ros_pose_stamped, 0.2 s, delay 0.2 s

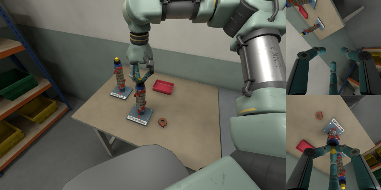R 466 -166 254, 0 1 -100, 50 87 1, 13, tips 0 -15 146, 12 7 147, -12 7 146. L 498 335 312, 46 -55 -70, -45 54 -71, 46, tips 0 31 147, 27 -15 147, -27 -15 147. Base. Head -22 45. Camera 100 -29 551, 65 -27 -71, -38 -93 0
right_pose: {position: {x: 0.4664, y: -0.1664, z: 0.2540}, orientation: {x: 0.259, y: 0.966, z: 0.004, w: 0.000}}
right_gripper: {position: 0.0127}
right_thumb: {thumb_x: 0.0000, thumb_y: -0.0155, thumb_z: 0.1465}
right_index: {index_x: 0.0117, index_y: 0.0070, index_z: 0.1467}
right_middle: {middle_x: -0.0118, middle_y: 0.0075, middle_z: 0.1465}
left_pose: {position: {x: 0.4975, y: 0.3351, z: 0.3120}, orientation: {x: -0.316, y: 0.866, z: -0.364, w: 0.131}}
left_gripper: {position: 0.0457}
left_thumb: {thumb_x: 0.0000, thumb_y: 0.0308, thumb_z: 0.1467}
left_index: {index_x: 0.0268, index_y: -0.0155, index_z: 0.1467}
left_middle: {middle_x: -0.0268, middle_y: -0.0153, middle_z: 0.1466}
base: {forward: 0.0000, left: 0.0000, turn_left: 0.000}
head: {pan: -0.389, tilt: 0.788}

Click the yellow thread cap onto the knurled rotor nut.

right_pose: {position: {x: 0.4664, y: -0.1664, z: 0.2532}, orientation: {x: 0.259, y: 0.966, z: 0.004, w: 0.000}}
right_gripper: {position: 0.0172}
right_thumb: {thumb_x: 0.0000, thumb_y: -0.0185, thumb_z: 0.1455}
right_index: {index_x: 0.0147, index_y: 0.0090, index_z: 0.1467}
right_middle: {middle_x: -0.0148, middle_y: 0.0095, middle_z: 0.1465}
left_pose: {position: {x: 0.4976, y: 0.3350, z: 0.3121}, orientation: {x: -0.316, y: 0.866, z: -0.364, w: 0.131}}
left_gripper: {position: 0.0458}
left_thumb: {thumb_x: 0.0000, thumb_y: 0.0309, thumb_z: 0.1461}
left_index: {index_x: 0.0269, index_y: -0.0155, index_z: 0.1467}
left_middle: {middle_x: -0.0269, middle_y: -0.0155, middle_z: 0.1466}
base: {forward: -0.0002, left: 0.0001, turn_left: 0.000}
head: {pan: -0.386, tilt: 0.788}
